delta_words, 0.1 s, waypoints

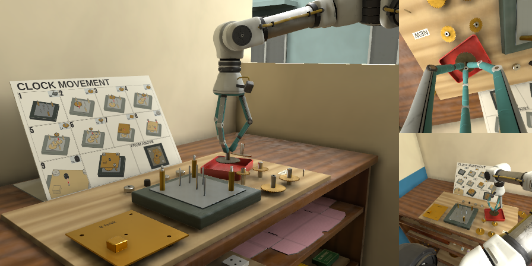R 78 239 996, 0 100 0, -100 0 -4, 7, tips 0 -9 199, 10 5 199, -8 5 200. Base. Camera 320, 0 20 98, 100 0 0

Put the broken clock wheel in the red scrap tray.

R down 24 close 7t500506498i490494496m508496497 B500500500
